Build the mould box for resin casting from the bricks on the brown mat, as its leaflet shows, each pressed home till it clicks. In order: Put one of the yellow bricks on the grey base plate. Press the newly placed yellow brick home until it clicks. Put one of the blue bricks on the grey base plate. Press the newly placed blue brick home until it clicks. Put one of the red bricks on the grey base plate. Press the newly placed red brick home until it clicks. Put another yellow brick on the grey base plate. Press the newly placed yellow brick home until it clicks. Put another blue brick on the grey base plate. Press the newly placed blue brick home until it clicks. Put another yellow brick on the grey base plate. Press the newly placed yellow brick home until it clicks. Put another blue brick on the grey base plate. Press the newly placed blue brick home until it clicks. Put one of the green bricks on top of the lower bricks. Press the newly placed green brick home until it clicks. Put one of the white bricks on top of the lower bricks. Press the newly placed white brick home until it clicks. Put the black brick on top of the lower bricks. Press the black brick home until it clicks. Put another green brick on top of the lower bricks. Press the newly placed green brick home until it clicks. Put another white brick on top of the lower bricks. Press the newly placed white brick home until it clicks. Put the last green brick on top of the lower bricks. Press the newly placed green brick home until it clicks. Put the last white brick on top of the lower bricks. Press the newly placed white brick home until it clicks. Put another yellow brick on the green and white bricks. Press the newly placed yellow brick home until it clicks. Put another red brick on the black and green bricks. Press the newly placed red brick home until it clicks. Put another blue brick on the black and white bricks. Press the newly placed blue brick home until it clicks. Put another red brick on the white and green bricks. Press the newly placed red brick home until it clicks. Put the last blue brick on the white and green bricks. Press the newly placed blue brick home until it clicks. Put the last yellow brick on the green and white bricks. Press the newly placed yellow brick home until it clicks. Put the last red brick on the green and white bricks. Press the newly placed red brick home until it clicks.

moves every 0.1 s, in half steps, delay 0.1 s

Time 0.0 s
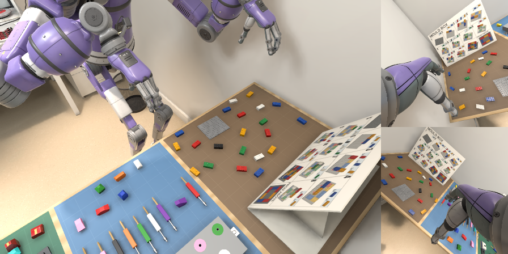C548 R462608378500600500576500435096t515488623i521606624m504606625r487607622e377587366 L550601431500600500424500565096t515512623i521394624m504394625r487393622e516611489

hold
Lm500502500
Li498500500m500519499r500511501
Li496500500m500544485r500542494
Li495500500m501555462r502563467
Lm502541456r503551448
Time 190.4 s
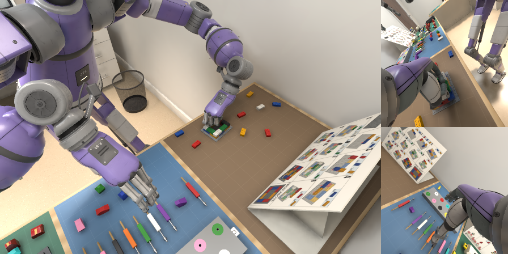C548 R464608308500600500586500449096t515488623i521606624m504606625r487607622e383587282 L515660397500600500570500571000t518461604i519444605m507456566r490459557e501595475

Li499498502m500499501r500499501
Lt500503501m500500503r500500503
Lm500501504r500501504
L503500503i499497502m500501504r500501504
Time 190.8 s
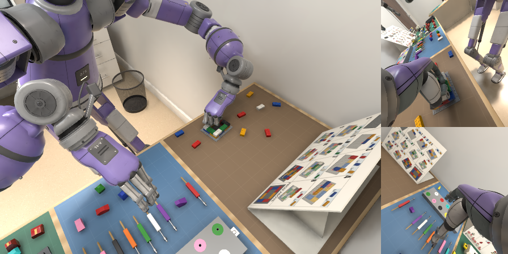C548 R464608308500600500586500449096t515488623i521606624m504606625r487607622e383587282 L515660398500600500570500571000t518464605i519443606m507456567r490458560e501595475

L506496507m500500504r500501503
L504506507t499502501m499500506r500501505
L499524504i500499501
L497532503m500500502
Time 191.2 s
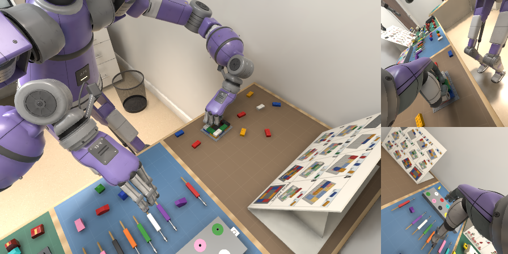C548 R464608308500600500586500449096t515488623i521606624m504606625r487607622e383587282 L515660398500600499570500572001t518465605i519441606m506457573r490460565e501595475

L497534505m500500501
Li499498503
Lt500502503
L498532507t500503504
Li499498505
Lt500504505i499497505
Li499497506
L497526505t500504506i499496507
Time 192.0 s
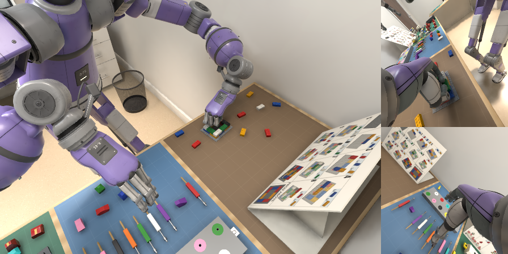C548 R464608308500600500586500449096t515488623i521606624m504606625r487607622e383587282 L515660398500600499570501572000t517464603i519442604m506457574r490460566e501595475

L497518505t500505506
L499512502t500505506i498494508
L499508502i498493508
L499506502t499506505i497492507
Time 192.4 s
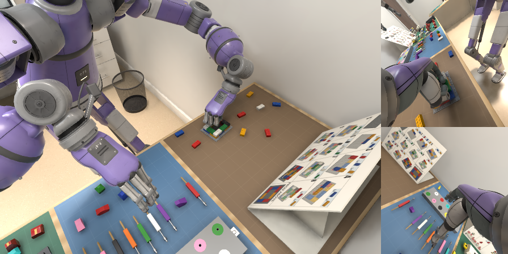C548 R464608308500600500586500449096t515488623i521606624m504606625r487607622e383587282 L515659398500600500570500572000t518465607i519443608m506457574r490460566e501595475

Li498491506
Li498491504
L498512500
Lt500503501i498493503
L498500500t500508500i498487502e502492501
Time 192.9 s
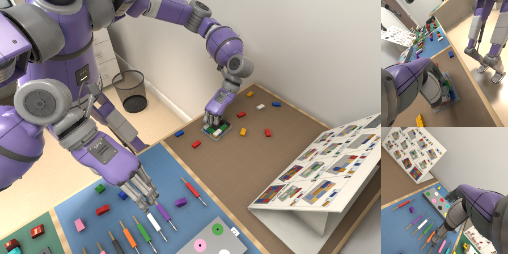C548 R464608308500600500586500449096t515488623i521606624m504606625r487607622e383587282 L515659398500600500570500572003t517467609i518440609m506457574r490460566e501595475

L498482500t499513499i497481501
L516468508500488500500t499512499i497482500
L542466519500468500500t500503498i500498497
L574476533500446500500t500498498i501507497
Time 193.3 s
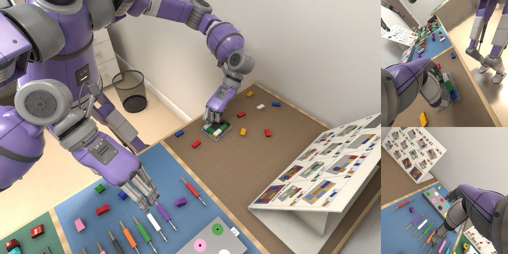C548 R464608308500600500586500449096t515488623i521606624m504606625r487607622e383587282 L517655399500600500566500576025t517479608i515422610m506457574r490460566e501592477

L595492543500430500500t500496499
L609500552500418500500i501505499
L611502551500416500500
L613502551500416498500
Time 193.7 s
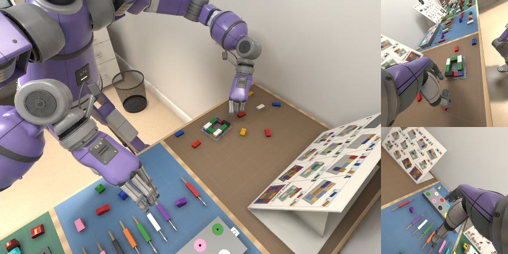C548 R464608308500600500586500449096t515488623i521606624m504606625r487607622e383587282 L536653408499600500521500598017t517475607i517431608m506457574r490460566e499587484

L613504551500416498500e497482513
L604514547500424498500
L590526540500432498500
L567540529500450500500
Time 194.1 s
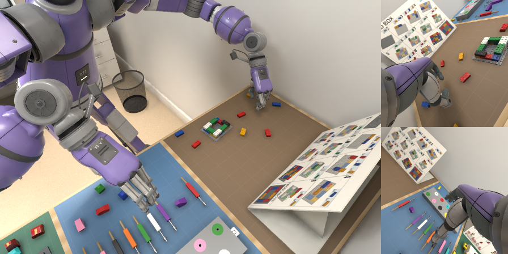C548 R464608308500600500586500449096t515488623i521606624m504606625r487607622e383587282 L561655419499600500460500592016t517475607i517431608m506457574r490460566e498585486

L542546519502466500500
L521536509501482498500
L507518504
hold
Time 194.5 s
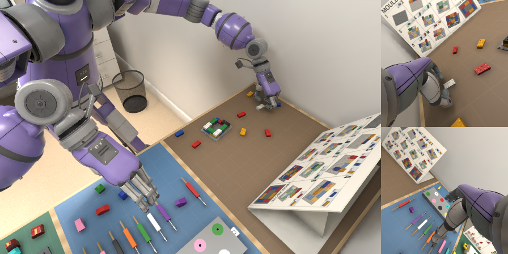C548 R464608308500600500586500449096t515488623i521606624m504606625r487607622e383587282 L566662422500600500446500584016t517475607i517431608m506457574r490460566e499588483

hold
L500512498t500502500i500501500
L500522500t501498500i501505500
L500518500
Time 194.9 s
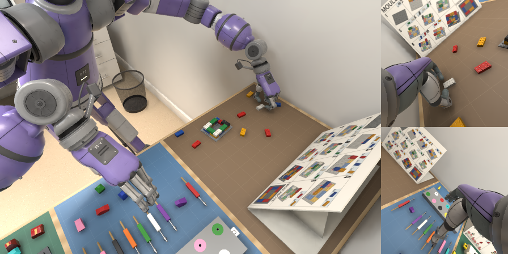C548 R464608308500600500586500449096t515488623i521606624m504606625r487607622e383587282 L566664422500600500446500584016t517476607i517433608m506457574r490460566e498589482

L500506500t500496500i500505500
Lt500496500i500505500
Li500505500
Lt501497500i501505500
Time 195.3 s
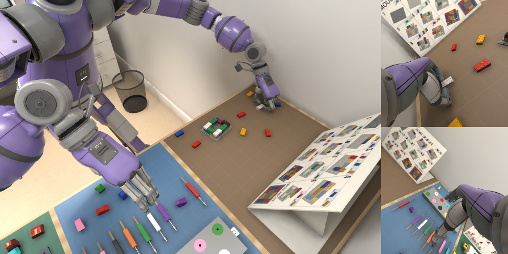C548 R464608308500600500586500449096t515488623i521606624m504606625r487607622e383587282 L566665422500600500446500584008t517471607i518439608m506457574r490460566e498590482

Lt501497500i501505500
Lt500497500i500505500
L500498500t500499499i500502499
L500488500t500497497i501504497m500500498r500500498
L497472497500504500500t501493496i502507495m500500497r500500497
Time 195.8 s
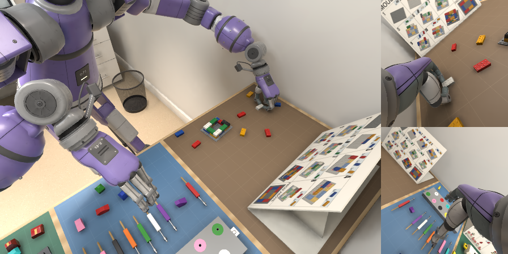C548 R464608308500600500586500449096t515488623i521606624m504606625r487607622e383587282 L566665422500600500446500584005t518469607i518442608m506457574r490460566e498589483

L481454488500520500500m500500497
L457446477500538500500t500493497i501509496m500500497r500500497
L432462467500560502500m500500497r500500497
L415486457500576502500m500500497
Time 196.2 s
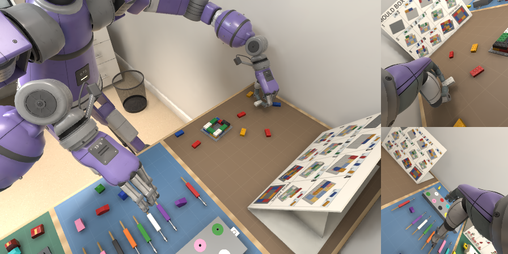C548 R464608308500600500586500449096t515488623i521606624m504606625r487607622e383587282 L562657420500600500458500591004t518468606i519441608m506457571r490460563e498586485

L404500451500586502500i502509495m500500497r500500497
L404502451500588500500e511512479
L406500453498586500500m500500497r500499497
L404502451499586502500
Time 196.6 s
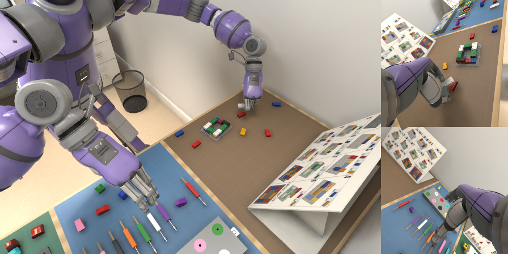C548 R464608308500600500586500449096t515488623i521606624m504606625r487607622e383587282 L542655410501600501521499598003t518468607i519441609m506457567r490460559e500588481

L413506457500576502500
L427512464500564502500m500499498r500499499
L448514474500548502500
L467514483500530502500
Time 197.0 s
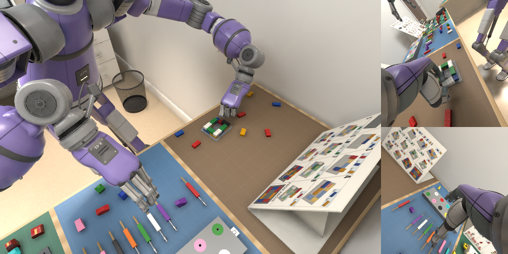C548 R464608308500600500586500449096t515488623i521606624m504606625r487607622e383587282 L527656402501600500562500578004t518468607i519441609m506457564r490459557e502592476

L486510493500514500500m500499499r499499499
L495504497
hold
L500500500
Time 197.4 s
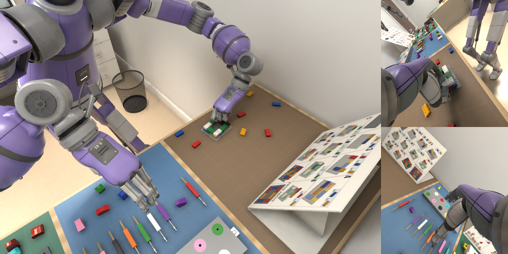C548 R464608308500600500586500449096t515488623i521606624m504606625r487607622e383587282 L522658400500600500573500568004t518468607i519441609m506455563r489457556e503594473

L500502500
L500508500500498500500
L501516498
L501516494500498500500
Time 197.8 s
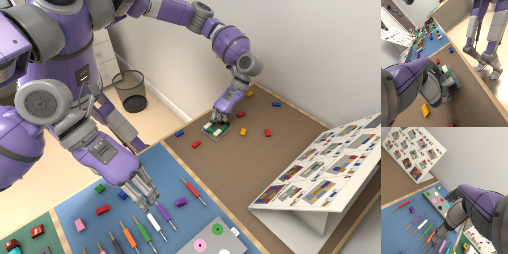C548 R464608308500600500586500449096t515488623i521606624m504606625r487607622e383587282 L522659400500600500572500569004t518468607i519441609m506455563r489457556e503595472

L500512492
L501508496
L500508500
L500508500
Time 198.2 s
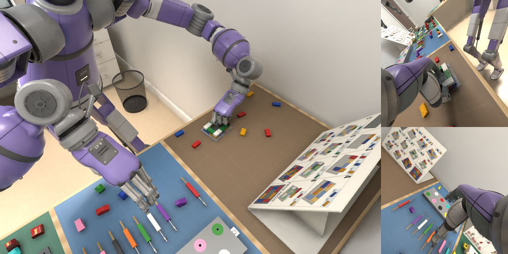C548 R464608308500600500586500449096t515488623i521606624m504606625r487607622e383587282 L523661399500600500572500570004t518468607i519441608m506455563r489457556e502596471

L500506500
L500500500
L500492500
hold
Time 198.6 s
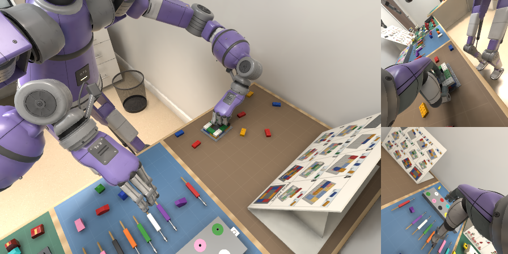C548 R464608308500600500586500449096t515488623i521606624m504606625r487607622e383587282 L523661399500600500572500569004t518468607i519441609m506455563r489457556e502596471

hold
hold
L500502500t500495498i501507496
L500506500t500498499i500503499
Lt500501500i500499500
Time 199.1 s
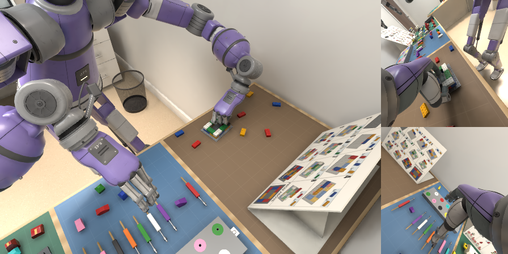C548 R464608308500600500586500449096t515488623i521606624m504606625r487607622e383587282 L523661399500600500572500569004t518468607i519441609m506455563r489457556e502596471

L500500500t500502500
L500486500t500503501i500498500
L500474500t500503501i500498500
L500478500t500503500i500497500
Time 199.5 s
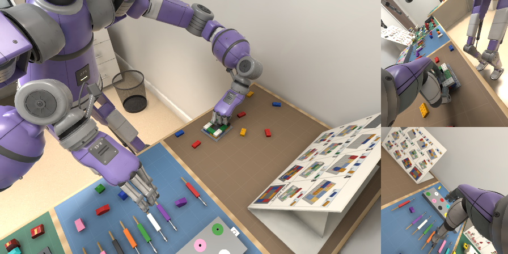C548 R464608308500600500586500449096t515488623i521606624m504606625r487607622e383587282 L523659398500600500572500569008t518470607i519439609m506455563r489457556e503595472

Lt500501499i499496499m500501504r500501503
L500498500t500499499m500502507r501502506
Li499499499m500502508r501503507
L500500500500492500500t500497500i500504500m500500508r501501508e501492506
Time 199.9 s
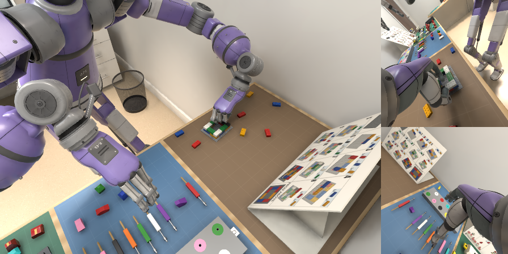C548 R464608308500600500586500449096t515488623i521606624m504606625r487607622e383587282 L523657399500600500572500570011t518472607i518436608m506456566r490458559e503595472

L499500502500456500500t500498499i500501499r500500505e487482538
L498500507500416500500t500496498i501503498m500499501r500500501
L497500511500398500500t500497500i501502500m500500501r500500501
L496500509500402500500t500499500i500502500r499500500
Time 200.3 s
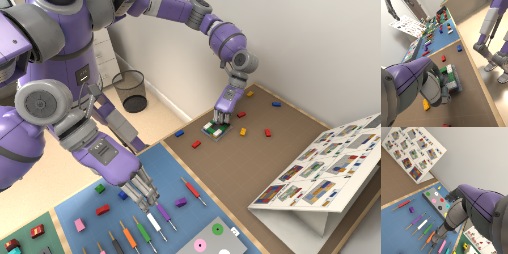C548 R464608308500600500586500449096t515488623i521606624m504606625r487607622e383587282 L523657399500600501549499587007t518469606i518437607m506457574r490460566e500592479

L496500507500406500500t500498499i500504499m500500498r500500498
L495500505498414500500t500501500i499500500m500500501r500500501e468492539
L493500504498416500500t500499500i500502500m500499500r501500500e460522530
L495500505498412500500t500501501i500499501m500500502r500500501e447556519
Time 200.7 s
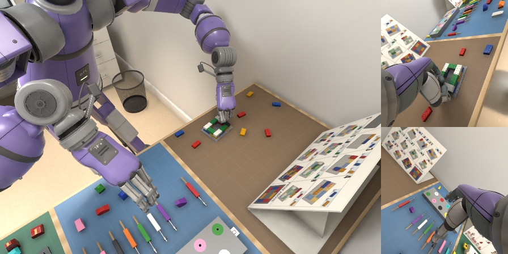C548 R464608308500600500586500449096t515488623i521606624m504606625r487607622e383587282 L522657401500600501478499597003t518467605i518440607m506457573r490460565e491588491

L498500507500404500500t500498499i500502499m500500499r500500499
L502498508500426498500t500500501i500499501m500500501r500500501e458558496
L503500503500464498500
Lt500500501i500499501r500500501
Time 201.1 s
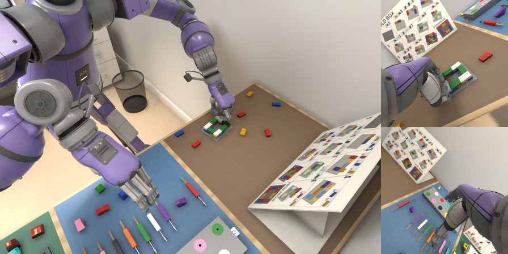C548 R464608308500600500586500449096t515488623i521606624m504606625r487607622e383587282 L521657402499600500432500573002t518466606i518441607m506457573r490460565e484598492

hold
hold
L500504500
L500510500
L498522500
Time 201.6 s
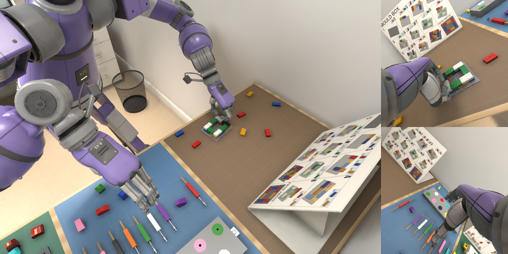C548 R464608308500600500586500449096t515488623i521606624m504606625r487607622e383587282 L521658402500600500429500570003t518466607i518440608m506457574r490460566e483599491

L496532501
L497532503
L495534503
L495534503
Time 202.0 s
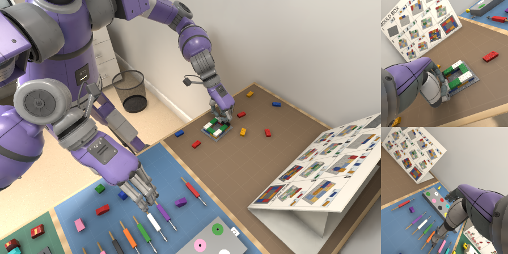C548 R464608308500600500586500449096t515488623i521606624m504606625r487607622e383586282 L521660402501600499429501570001t518465604i519441605m506457574r490460566e482601491

Lt500498501i500501501m500500498r500500498
Lt500496500i500502501m500500497r500500497
Li500503501m500500497r500500497
Lm500500497r500500497
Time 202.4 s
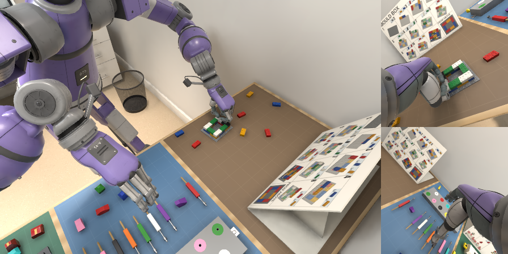C548 R464608308500600500586500449096t515488623i521606624m504606625r487607622e383587282 L522660402501600499429502570000t517463603i519442604m506456573r490460565e482601491

Lm500500497r500500497
L493522504m500500497r500500497
L495514503i500501503m500500497r500500497
L495508503t501501502m500500497r500500497
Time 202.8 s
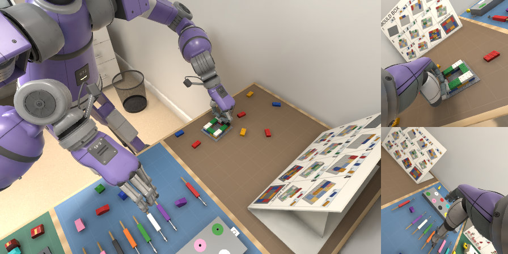C548 R464608308500600500586500449096t515488623i521606624m504606625r487607622e383587282 L522660401501600499429502570000t518461602i519443604m507456569r490460560e482601491

L496502501t500501502m500500497
L498500500t500502502i499500502m500500497r500499499
Li499498502m500499499r500498500
Lt500503501m500500502r500499501
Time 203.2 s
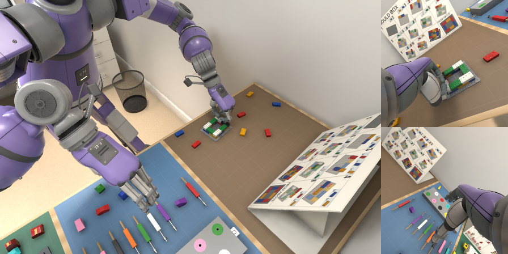C548 R464608308500600500586500449096t515488623i521606624m504606625r487607622e383587282 L522660401500600500429500570000t518462604i519444605m507456565r490459558e483601490

Lm500500503r500500503
Lt500502501m500501503
L500494500t499504502i499495502m500500502r500501503
L500480500t498510503i498488502m500501503r500501503
